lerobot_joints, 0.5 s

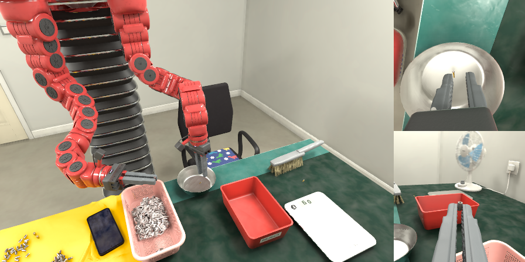R joints 41 -1 -26 18 37 -29 77, 614 94 183, 50 87 0, 87 -50 0, 6. L joints 0 5 29 26 59 -35 123, 518 293 58, 12 3 -99, 93 35 12, 16. Torso joints 776. Camera 1142 55 668, -80 29 -53, 36 93 -4
{"right_j1.pos": 40.5, "right_j2.pos": -0.6, "right_j3.pos": -25.9, "right_j4.pos": 18.0, "right_j5.pos": 37.2, "right_j6.pos": -28.8, "right_j7.pos": 77.3, "right_grip.pos": 7, "left_j1.pos": 0.1, "left_j2.pos": 4.8, "left_j3.pos": 28.9, "left_j4.pos": 26.4, "left_j5.pos": 58.7, "left_j6.pos": -35.3, "left_j7.pos": 123.5, "left_grip.pos": 21, "t1.pos": 775.7}

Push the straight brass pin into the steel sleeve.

{"right_j1.pos": 40.7, "right_j2.pos": -0.6, "right_j3.pos": -25.9, "right_j4.pos": 18.0, "right_j5.pos": 37.3, "right_j6.pos": -28.9, "right_j7.pos": 77.2, "right_grip.pos": 0, "left_j1.pos": -6.8, "left_j2.pos": 5.7, "left_j3.pos": 27.6, "left_j4.pos": 22.6, "left_j5.pos": 55.0, "left_j6.pos": -35.7, "left_j7.pos": 117.7, "left_grip.pos": 21, "t1.pos": 775.8}
